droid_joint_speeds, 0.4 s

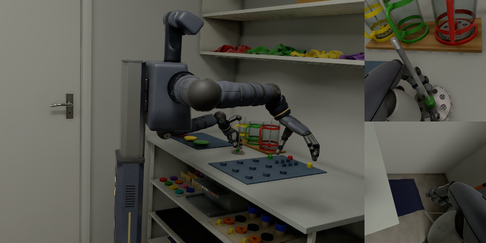R joints 69 101 -68 133 -120 73 -111, 399 -440 241, 0 0 -100, 87 -50 0, 96, tips 15 -12 123, 21 106 124, 4 106 125, -13 107 122, -28 104 102. L joints 3 30 6 101 13 -68 58, 540 425 32, 27 -23 -93, -65 -76 0, 30, tips 15 -25 124, 24 -69 125, 6 -69 125, -10 -40 65, -21 -39 58. Torso joints 721. Base. Camera -263 -1557 565, 23 96 -19, 97 -22 5

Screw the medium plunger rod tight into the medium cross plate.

[0.00, 0.00, 0.01, 0.02, 0.00, 0.01, 0.01, 0.00, 0.000, 0.000, 0.000, 0.000, 0.000, 0.000, 0.000, 0.000, 0.000, 0.000, 0.000, 0.000, 0.000, 0.000, 0.000, 0.19, -0.39, -0.05, -0.02, -0.88, -0.49, 0.72, 0.69, 0.000, 0.000, 0.000, 0.000, 0.000, 0.000, 0.000, 0.000, 0.000, 0.000, 0.000, 0.004, 0.000, 0.000, 0.000, 0.000, 0.000, 0.000, 0.000]
